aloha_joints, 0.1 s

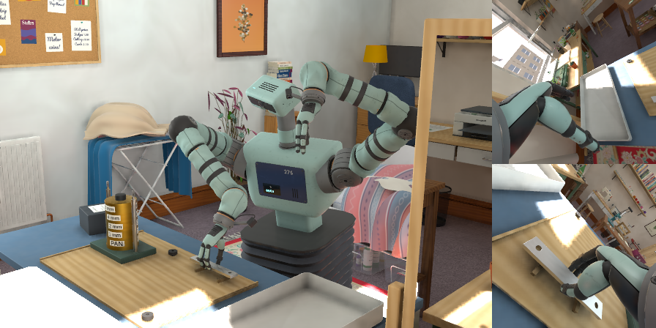R joints 130 30 -116 107 92 -75 146, 523 -7 862, 1 0 -100, 97 -25 1, 23, tips 12 20 104, 18 55 105, 3 56 105. L joints 153 83 -88 106 146 -126 112, 450 239 1233, 0 0 -100, -96 -27 0, 81, tips 13 10 103, 18 -89 104, 3 -90 105. Torso joints 154. Base. Camera 1831 925 1557, -82 -52 -24, -53 85 1
[2.675, 1.452, -1.543, 1.856, 2.544, -2.207, 1.960, 1.00, 0.013, 0.010, 0.103, 0.018, -0.089, 0.104, 0.003, -0.090, 0.105, 2.277, 0.528, -2.028, 1.863, 1.606, -1.312, 2.545, 0.28, 0.012, 0.020, 0.104, 0.018, 0.055, 0.105, 0.003, 0.056, 0.105, 0.154, 0.000, 0.000, 0.000]

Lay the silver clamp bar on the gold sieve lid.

[2.676, 1.452, -1.543, 1.857, 2.544, -2.207, 1.961, 1.00, 0.013, 0.010, 0.103, 0.018, -0.089, 0.104, 0.003, -0.090, 0.105, 2.349, 0.593, -1.999, 1.891, 1.694, -1.331, 2.475, 0.10, 0.014, 0.034, 0.101, 0.018, 0.047, 0.103, 0.003, 0.051, 0.103, 0.154, 0.000, 0.000, 0.000]
